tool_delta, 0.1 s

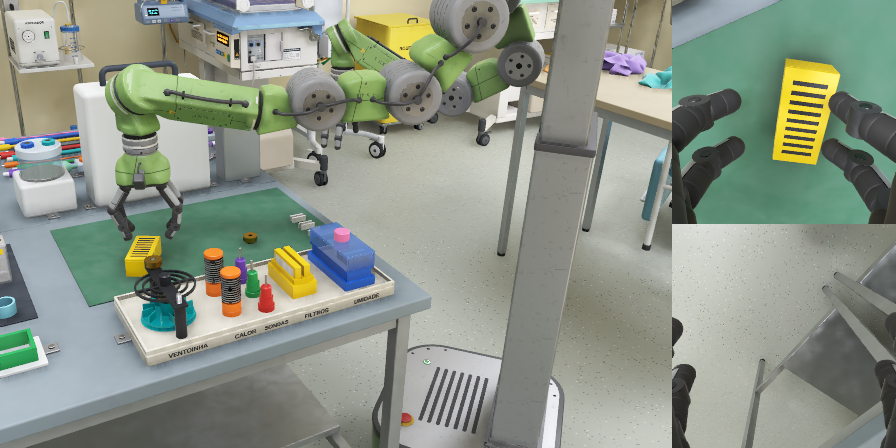R 30 583 1776, 0 100 0, -34 0 -94, 126, tips 18 -74 147, 18 74 147, -18 74 147, -18 -74 147. L -322 567 1157, 1 100 0, -99 1 -15, 56, tips 19 36 146, 18 -36 147, -18 -36 147, -18 36 147. Base. Camera 650, 1 43 90, 100 -3 0

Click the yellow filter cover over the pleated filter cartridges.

R500500500500500500500 L483517521498499511501t500501500i500499500m500500500r500500500 B500500500
